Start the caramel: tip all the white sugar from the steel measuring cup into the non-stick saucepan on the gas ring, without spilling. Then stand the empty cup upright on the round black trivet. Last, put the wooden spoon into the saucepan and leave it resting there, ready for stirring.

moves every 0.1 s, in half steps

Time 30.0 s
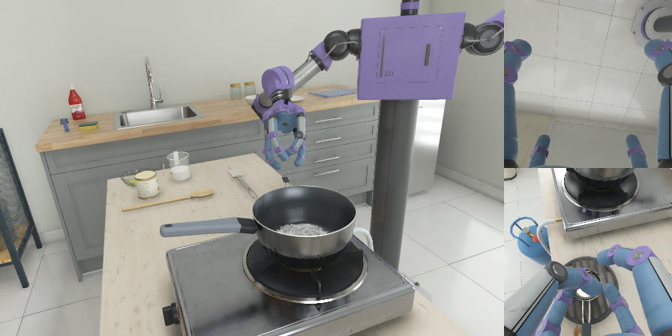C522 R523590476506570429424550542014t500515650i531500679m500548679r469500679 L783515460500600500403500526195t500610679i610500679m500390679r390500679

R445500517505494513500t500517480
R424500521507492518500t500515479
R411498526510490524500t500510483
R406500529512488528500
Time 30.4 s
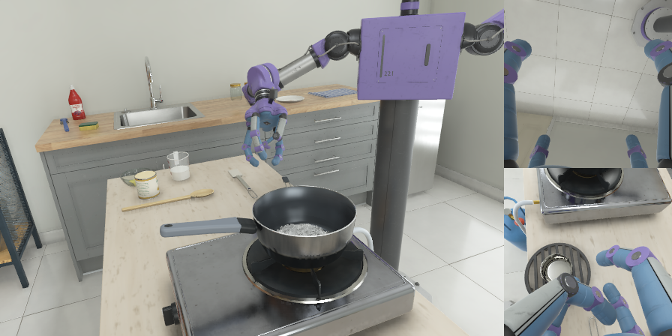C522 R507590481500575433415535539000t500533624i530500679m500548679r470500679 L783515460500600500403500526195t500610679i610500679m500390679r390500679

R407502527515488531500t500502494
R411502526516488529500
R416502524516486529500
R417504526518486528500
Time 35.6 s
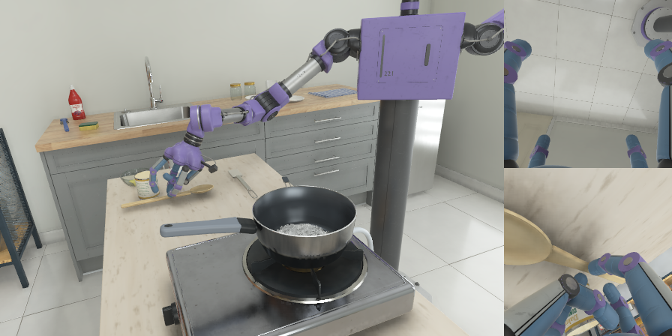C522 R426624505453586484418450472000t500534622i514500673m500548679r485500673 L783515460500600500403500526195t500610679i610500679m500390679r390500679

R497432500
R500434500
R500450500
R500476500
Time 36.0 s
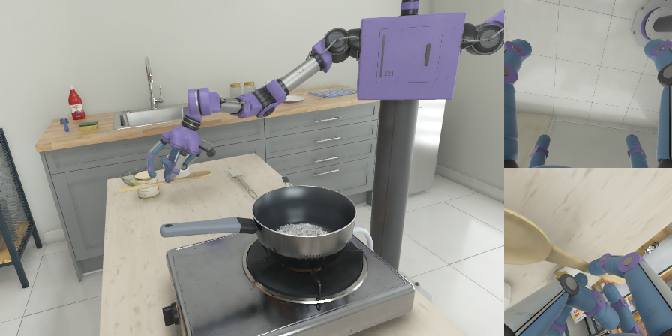C522 R426612505453586484418450472000t500534622i514500673m500548679r485500673 L783515460500600500403500526195t500610679i610500679m500390679r390500679

hold
hold
hold
R503474497
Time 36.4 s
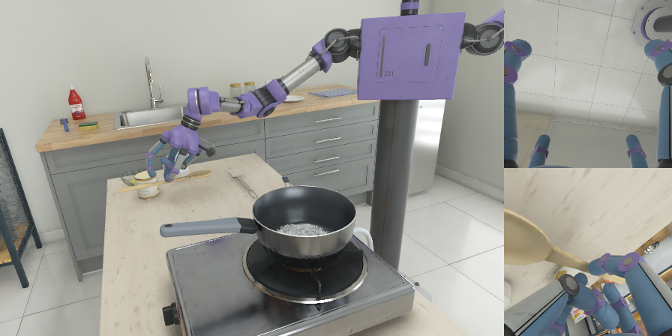C522 R426611505453587484418450472000t500534622i514500673m500548679r485500673 L783515460500600500403500526195t500610679i610500679m500390679r390500679

R504444493499498501500
R511420486497498503500
R519410477496498504500
R527410463494496503500
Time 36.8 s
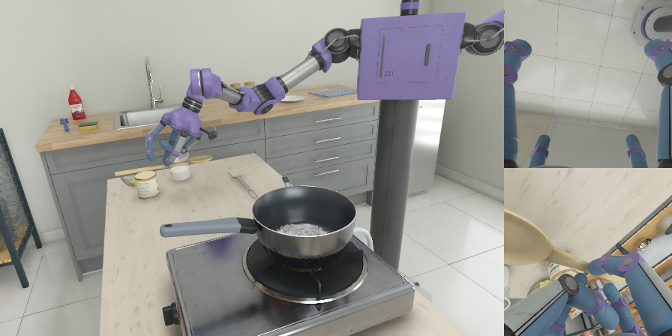C522 R429597502451585481419448472000t500534622i514500673m500548679r485500673 L783514460500600500403500526195t500610679i610500679m500390679r390500679

R534414453494496503500
R543420444494496506500
R548428438494494506500
R551436432494494506500
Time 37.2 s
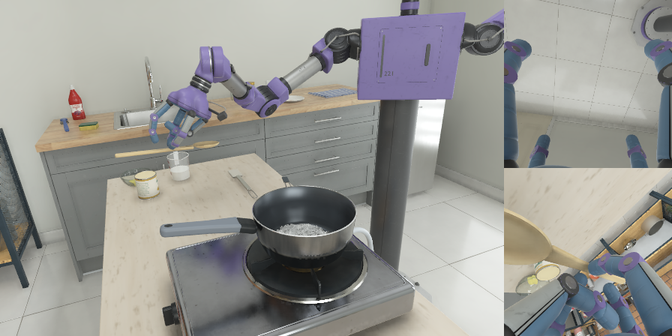C522 R439578489449582475423443471000t500534622i514500673m500548679r485500673 L783515460500600500403500526195t500610679i610500679m500390679r390500679

R554442427494496506500
R556450424493496504500
R559454424492496506500
R561460422493494507500
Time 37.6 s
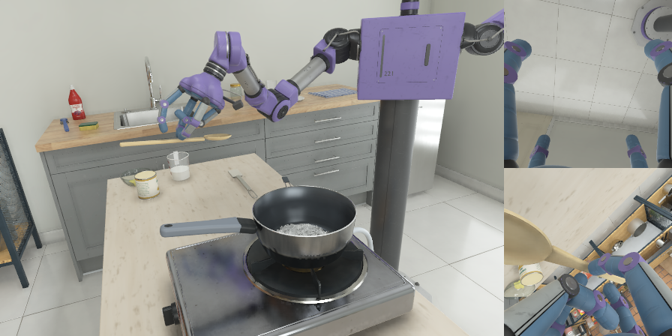C522 R451567473447579469426439472000t500534622i514500673m500548679r485500673 L783514460500600500403500526195t500610679i610500679m500390679r390500679

R561464420493494507500
R562468418493494507500
R562472418493496507500
R563478417493494507500
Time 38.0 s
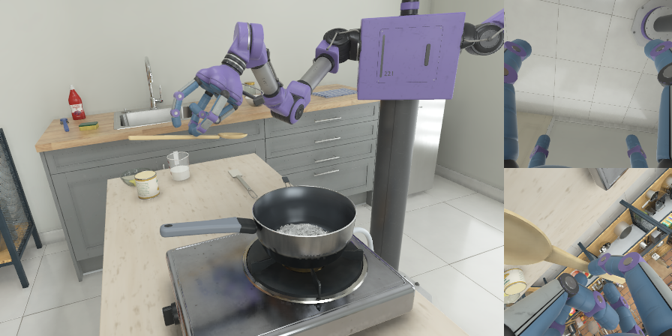C522 R462561457445576464429435472000t500534622i514500673m500548679r485500673 L783514460500600500403500526195t500610679i610500679m500390679r390500679

R563482417492494506500
R563486417490494507500
R565486415492494509500
R566492414492494509500
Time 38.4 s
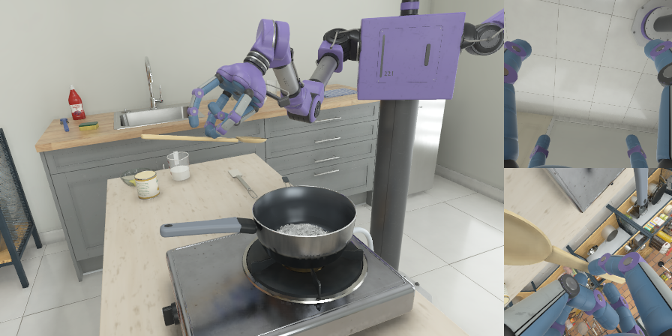C522 R477557437443570457434430473000t500534622i514500673m500548679r485500673 L783515460500600500403500526195t500610679i610500679m500390679r390500679

R565496415490494507500
R563502417490494507500
R563506417490494510500
R565510415490492510500
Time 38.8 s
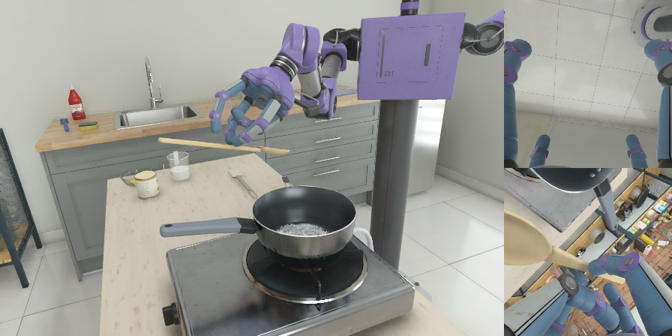C522 R489557421442565451439425474000t500534622i514500673m500548679r485500673 L783514460500600500403500526195t500610679i610500679m500390679r390500679

R565518415489492509500
R560526417489492509500
R559534418489492509500
R552548423487492510500
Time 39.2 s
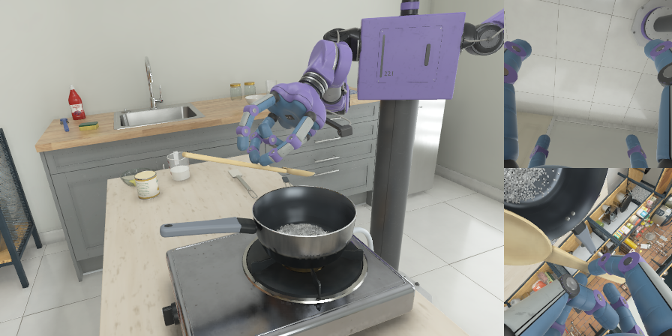C522 R504563401440557443445419477000t500534622i514500673m500548679r485500673 L783515460500600500403500526195t500610679i610500679m500390679r390500679

R547558428487492510500
R534568444492494509500
R520568459
R506564473496498502500
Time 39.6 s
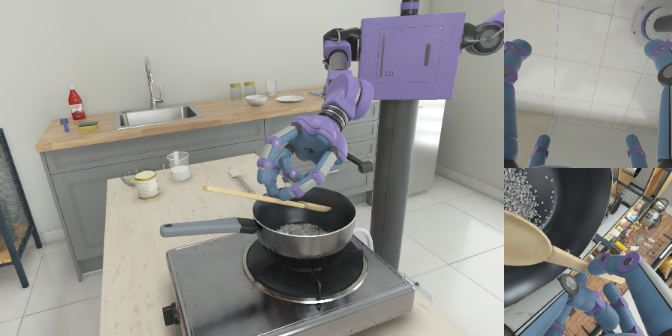C522 R511574390439551439450416479000t500534622i514500673m500548679r485500673 L783515460500600500403500526195t500610679i610500679m500390679r390500679

R498554484497498500500
R494544492
R494530494
R497516497
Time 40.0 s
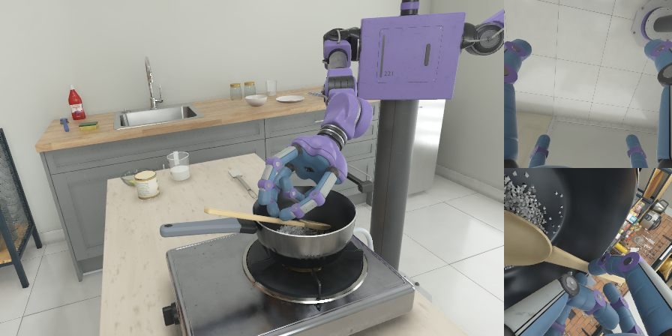C522 R510584387440550438451416479000t500534622i514500673m500548679r485500673 L783515460500600500403500526195t500610679i610500679m500390679r390500679

R499506499
hold
hold
hold
hold
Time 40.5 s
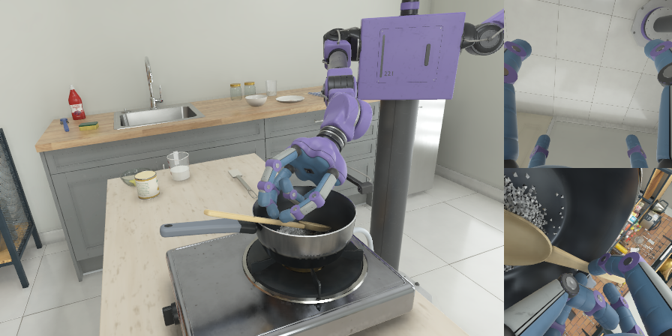C522 R510584387440550438450416479000t500534622i514500673m500548679r485500673 L783515460500600500403500526195t500610679i610500679m500390679r390500679

hold
Ri491500493r510500493
Ri507500500r493500500
hold
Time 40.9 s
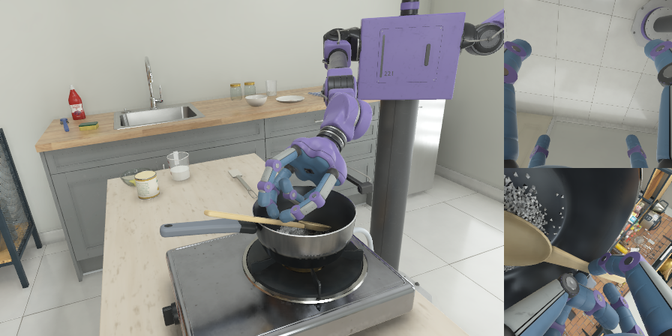C522 R510584387440550438450416479000t500534622i514500672m500548679r485500673 L783515460500600500403500526195t500610679i610500679m500390679r390500679

Rt500500499i507500500r493500500
Ri507500500r493500500
Ri511500503r489500503
Ri514500505r486500505
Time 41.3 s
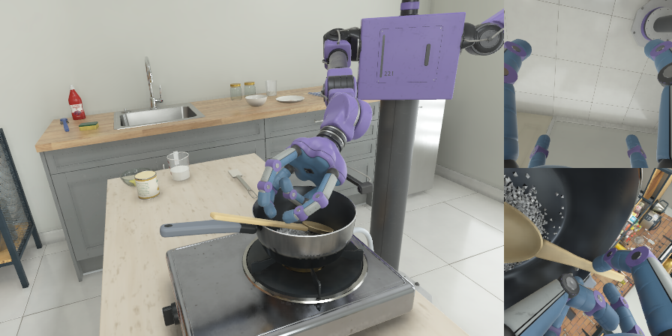C522 R510584387440550438450416479000t500534621i524500673m500548679r475500673 L783515460500600500403500526195t500610679i610500679m500390679r390500679

Ri511500505r490500505
hold
Ri502500502
Rr500500501
hold
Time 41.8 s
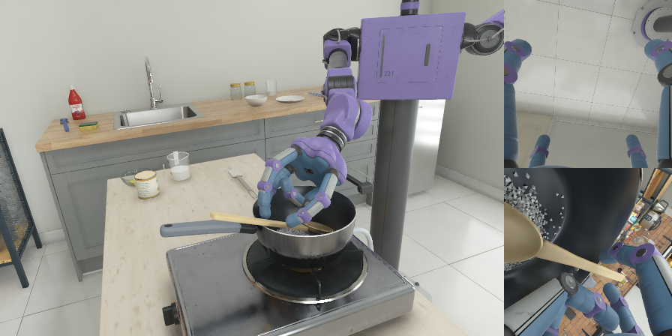C522 R510584387440550438450416479000t500534621i535500679m500548679r465500678 L783515460500600500403500526195t500610679i610500679m500390679r390500679

hold
R503486503
R504470507
R509448511
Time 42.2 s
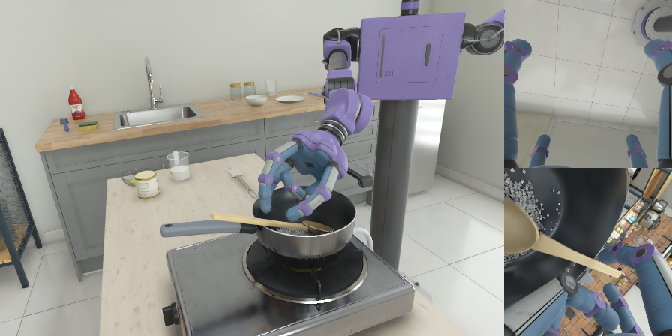C522 R511580388440550438450416479000t500534621i535500679m500548679r465500679 L783515460500600500403500526195t500610679i610500679m500390679r390500679

R509434517
R510420524
R511420529
R506446520
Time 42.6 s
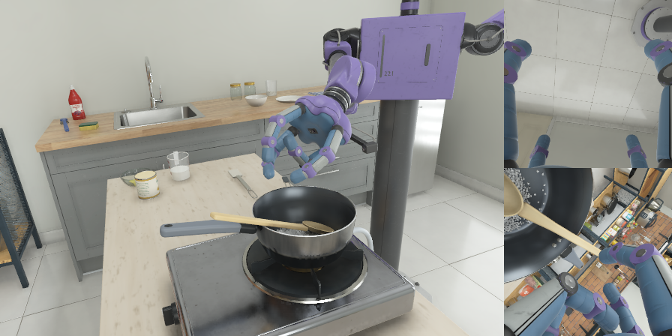C522 R513563393440550438450416480000t500534621i535500679m500548679r465500679 L783515460500600500403500526195t500610679i610500679m500390679r390500679

R502482507
hold
hold
hold
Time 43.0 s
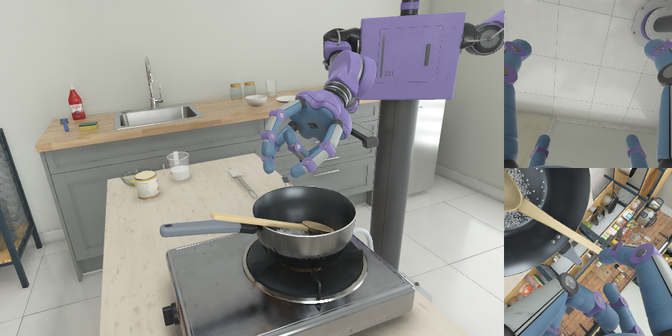C522 R513563393440550438450416479000t500534621i535500679m500548679r465500679 L783515460500600500403500526195t500610679i610500679m500390679r390500679

R506470525t500471538i502500500m500490500r497500500
R514442552t500432555i514500500m500502500r485500500
R518442565t500423546i519500500m500509500r480500500
R518464562t500443520i516500500
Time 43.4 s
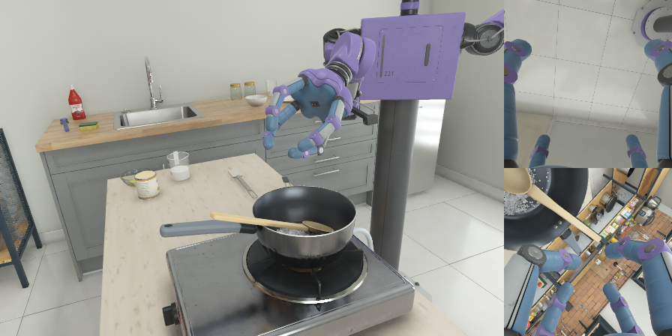C522 R516553404440550438451416479068t500463676i549500679m500550679r450500679 L783515460500600500403500526195t500610679i610500679m500390679r390500679

R515484551t500472505
R512492539
R508498521
hold
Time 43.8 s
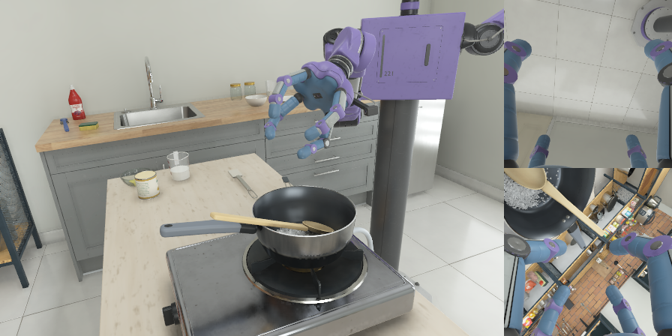C522 R518551411440550438451416479089t500446679i554500679m500554679r445500679 L783515460500600500403500526195t500610679i610500679m500390679r390500679

Rt500499500
hold
hold
hold
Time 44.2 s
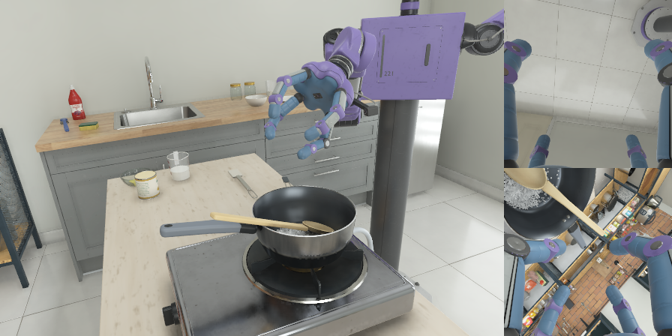C522 R518551411440550438450416479090t500445679i554500679m500554679r445500679 L783515460500600500403500526195t500610679i610500679m500390679r390500679

hold
hold
hold
hold
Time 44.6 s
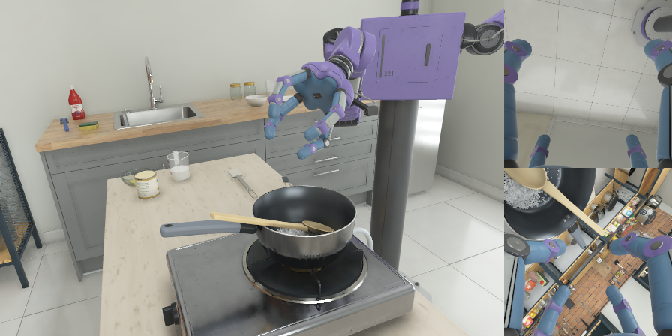C522 R518551411440550438450416479090t500445679i554500679m500554679r445500679 L783515460500600500403500526195t500610679i610500679m500390679r390500679

done
